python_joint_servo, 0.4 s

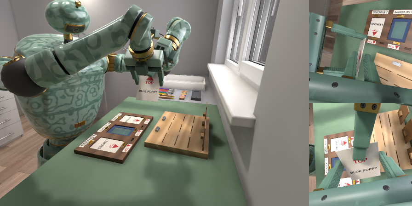R joints 112 12 -64 67 150 -114 -12, 578 31 245, -22 57 -79, 93 37 1, 75. L joints 102 24 -47 83 147 -119 -60, 572 53 262, -11 -65 -75, -30 74 -60, 15. Torso joints 143. Base. Camera 926 -443 377, -53 78 -34, 82 57 2
right.servo_j([1.957, 0.212, -1.110, 1.178, 2.617, -1.984, -0.218])
right.gripper.move(0.075)
left.servo_j([1.786, 0.427, -0.821, 1.457, 2.558, -2.082, -1.054])
left.gripper.move(0.015)
torso.move(0.143)
base.move(0.000, 0.000, 0.000)

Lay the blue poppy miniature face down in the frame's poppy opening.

right.servo_j([1.952, 0.217, -1.105, 1.186, 2.614, -1.978, -0.221])
right.gripper.move(0.072)
left.servo_j([1.799, 0.434, -0.822, 1.445, 2.578, -2.094, -1.053])
left.gripper.move(0.019)
